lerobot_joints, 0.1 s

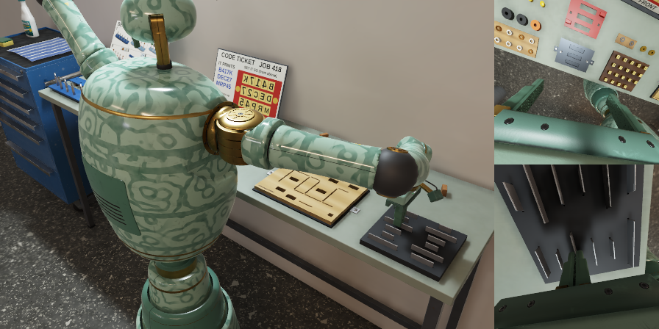R joints 97 79 -113 98 110 -81 -48, 403 -480 915, -1 0 -100, -100 -2 1, 1. L joints 16 135 -9 106 164 -99 44, 336 460 1234, 0 0 -100, 15 -99 0, 110. Torso joints 362. Base. Camera -529 -812 1692, 61 58 -54, 67 -74 -3
{"right_j1.pos": 97.1, "right_j2.pos": 78.8, "right_j3.pos": -113.4, "right_j4.pos": 98.0, "right_j5.pos": 110.2, "right_j6.pos": -80.9, "right_j7.pos": -48.1, "right_grip.pos": 1, "left_j1.pos": 15.9, "left_j2.pos": 134.7, "left_j3.pos": -8.9, "left_j4.pos": 106.1, "left_j5.pos": 164.0, "left_j6.pos": -99.1, "left_j7.pos": 44.1, "left_grip.pos": 100, "t1.pos": 362.2, "forward.pos": 0.0, "left.pos": 0.0, "turn_left.pos": 0.0}

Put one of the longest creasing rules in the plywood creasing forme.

{"right_j1.pos": 97.9, "right_j2.pos": 79.4, "right_j3.pos": -113.0, "right_j4.pos": 98.7, "right_j5.pos": 110.7, "right_j6.pos": -82.3, "right_j7.pos": -47.5, "right_grip.pos": 0, "left_j1.pos": 16.0, "left_j2.pos": 134.7, "left_j3.pos": -9.0, "left_j4.pos": 106.2, "left_j5.pos": 164.0, "left_j6.pos": -99.1, "left_j7.pos": 44.1, "left_grip.pos": 100, "t1.pos": 362.2, "forward.pos": 0.1, "left.pos": 0.1, "turn_left.pos": 0.0}
